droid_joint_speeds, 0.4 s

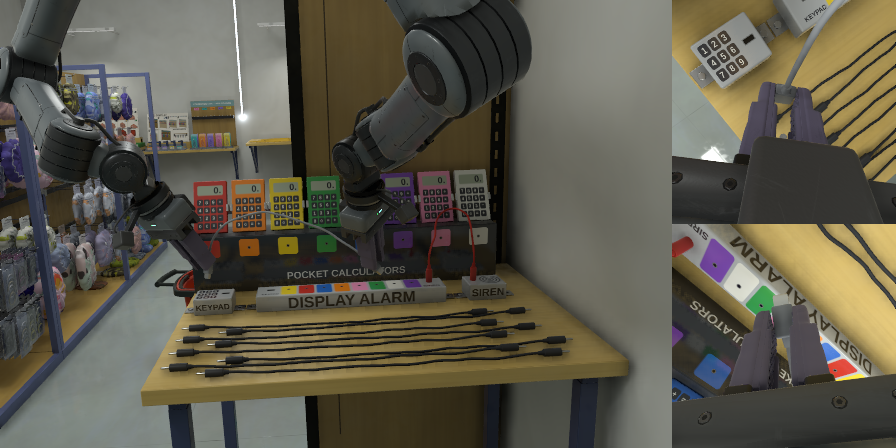R joints 18 30 -70 97 -20 -53 -11, 354 -38 907, 33 23 -92, -90 -21 -38, 16. L joints -21 37 -83 110 68 -35 34, 114 140 919, 55 -4 -84, 14 -98 14, 16. Torso joints 668. Base. Camera -306 -734 1185, 62 75 -22, 76 -65 -4

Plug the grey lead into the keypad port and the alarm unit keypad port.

[-0.29, 0.07, 0.10, 0.16, 0.31, 0.31, 0.29, 1.00, -0.22, -0.23, 0.35, 0.07, 0.29, -0.23, -0.15, 1.00, 0.001, 0.000, 0.000, 0.000]
